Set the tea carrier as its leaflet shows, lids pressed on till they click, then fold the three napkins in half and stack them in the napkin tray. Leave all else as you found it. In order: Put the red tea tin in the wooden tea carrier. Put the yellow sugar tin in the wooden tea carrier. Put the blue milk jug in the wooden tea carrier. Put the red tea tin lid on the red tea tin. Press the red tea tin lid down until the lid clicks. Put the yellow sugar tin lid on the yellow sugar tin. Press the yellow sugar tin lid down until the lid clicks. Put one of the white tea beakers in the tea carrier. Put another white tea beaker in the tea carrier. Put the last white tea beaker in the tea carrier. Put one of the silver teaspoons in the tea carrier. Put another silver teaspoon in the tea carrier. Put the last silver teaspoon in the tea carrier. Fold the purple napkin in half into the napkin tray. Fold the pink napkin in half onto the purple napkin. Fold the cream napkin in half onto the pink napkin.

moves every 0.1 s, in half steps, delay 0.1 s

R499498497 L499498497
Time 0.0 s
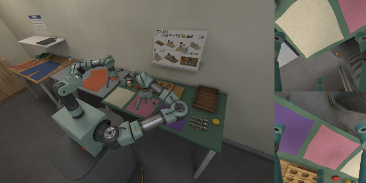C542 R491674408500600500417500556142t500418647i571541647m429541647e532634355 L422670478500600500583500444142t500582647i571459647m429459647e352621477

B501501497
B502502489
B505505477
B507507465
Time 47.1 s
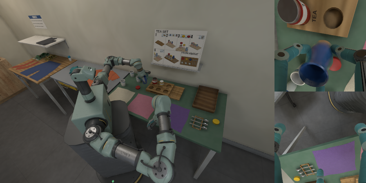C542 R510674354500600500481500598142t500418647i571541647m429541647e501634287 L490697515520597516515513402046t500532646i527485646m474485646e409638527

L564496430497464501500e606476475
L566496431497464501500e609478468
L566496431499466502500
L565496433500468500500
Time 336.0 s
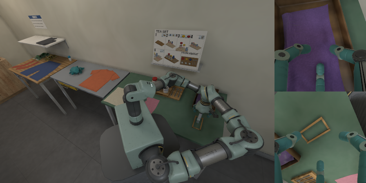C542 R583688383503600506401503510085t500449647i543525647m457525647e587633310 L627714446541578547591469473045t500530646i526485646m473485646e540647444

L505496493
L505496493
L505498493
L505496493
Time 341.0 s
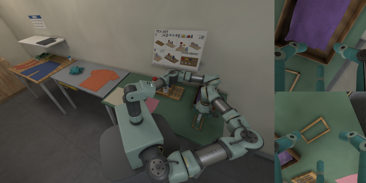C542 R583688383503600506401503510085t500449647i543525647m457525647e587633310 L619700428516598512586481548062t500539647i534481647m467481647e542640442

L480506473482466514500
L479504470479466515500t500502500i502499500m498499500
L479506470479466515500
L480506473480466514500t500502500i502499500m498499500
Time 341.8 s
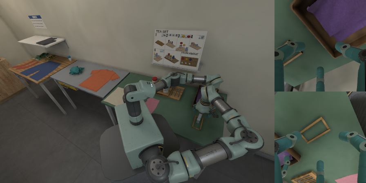C542 R583688383503600506401503510085t500449647i543525647m457525647e587633310 L612703418498600491561508579069t500543646i537479646m463479647e544644438

L493514491
L493516495497496501500
L495512496
hold
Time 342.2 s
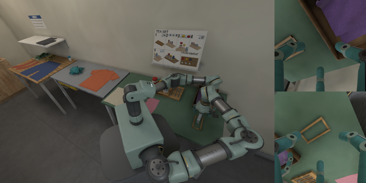C542 R583688383503600506401503510085t500449647i543525647m457525647e587633310 L611705416496599487554513583069t500543646i537479646m463479647e544646438

hold
hold
L498510499
L499524497
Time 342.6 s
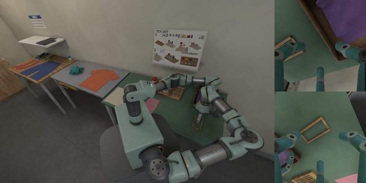C542 R583688383503600506401503510085t500449647i543525647m457525647e587633310 L611706416496599487554514583069t500543646i537479646m463479647e544647438

L498536495
L498536495
L498534495
L498528495
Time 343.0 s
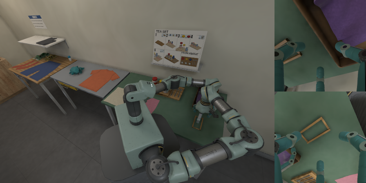C542 R583688383503600506401503510085t500449647i543525647m457525647e587633310 L611712416496599486554514583069t500543646i537479646m463479647e544650437

L497520497
L498514499
L498510499
hold
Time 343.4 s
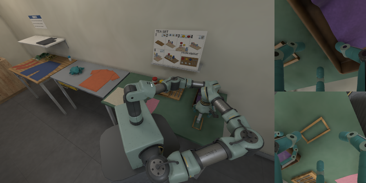C542 R583688383503600506401503510085t500449647i543525647m457525647e587633310 L611717415496599486554514583069t500543646i537479646m463479647e544653437

L499500497
L500500496
L502500494
L505500493
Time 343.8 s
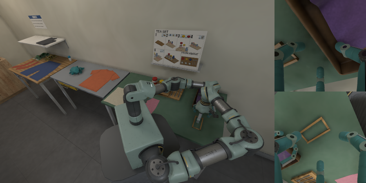C542 R583688383504600506401503510085t500449647i543525647m457525647e587633310 L612717415496599487554513583069t500542646i537479646m463479647e544653436

L506500491
L508500490
L509500488t500501501
L506500490
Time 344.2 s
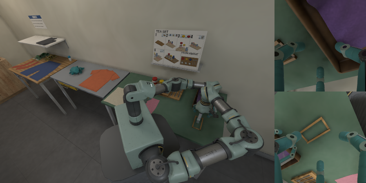C542 R583688383503600506401503510085t500449647i543525647m457525647e587633310 L613717414496599487554513583069t500542646i537479646m463479647e546653434

L503500493
hold
L497500497t500502500
hold
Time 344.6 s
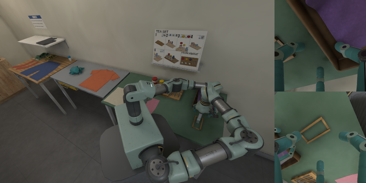C542 R583688383503600506401503510085t500449647i543525647m457525647e587633310 L615717413496599487554513583069t500542646i537479646m463479647e547653432

hold
L499500497
L501498496
L503498493
L506498490
L507500488
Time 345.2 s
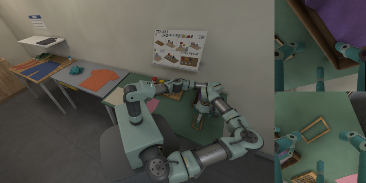C542 R583688383503600506401503510085t500449647i543525647m457525647e587633310 L616717413496599487554513583069t500543646i537479646m463479647e547653430

L507500488
L506500490t500501501
L506500490
L506500490
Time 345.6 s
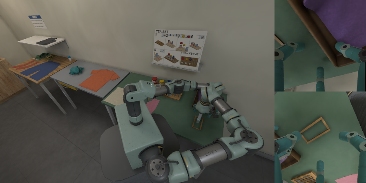C542 R583688383504600506401503510085t500449647i543525647m457525647e587633310 L618717411496599487554513583069t500543647i537479646m463479647e549653427

L504500491
hold
hold
Lt500501500
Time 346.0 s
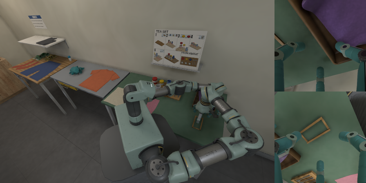C542 R583688383503600506401503510085t500449647i543525647m457525647e587633310 L619717410496599487554513583069t500543647i537479646m463479647e551652423

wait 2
L494492498
L493484497t500501500
L491476501
L488474504t500499500
L480480514
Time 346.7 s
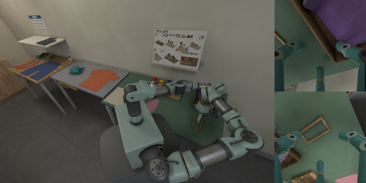C542 R583688383503600506401503510085t500449647i543525647m457525647e587633310 L619715410496599487554513583070t500544647i537479646m463479647e550652424

L469486520
L460492531
L453494537
L451496539
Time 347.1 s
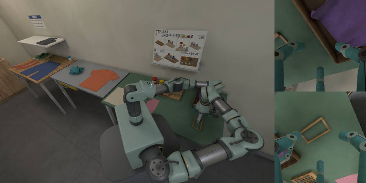C542 R583688383503600506401503510085t500449647i543525647m457525647e587633310 L615713413496599487554513583069t500543647i537479646m463479647e547650432

L451496537
L460498530
L470500523
L480506512
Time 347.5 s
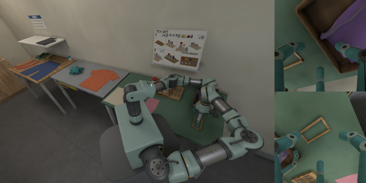C542 R583688383503600506401503510085t500449647i543525647m457525647e587633310 L607713420496599487554513583069t500543647i537479646m463479647e540651443

L489510506
L492514503
L495516502
L496514500
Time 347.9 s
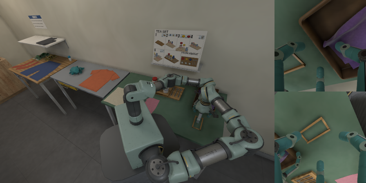C542 R583688383503600506401503510085t500449647i543525647m457525647e587633310 L605715422496599486554514583069t500543647i537479646m463479647e538652446

L496510499
L496504500
L492500503
L489500506
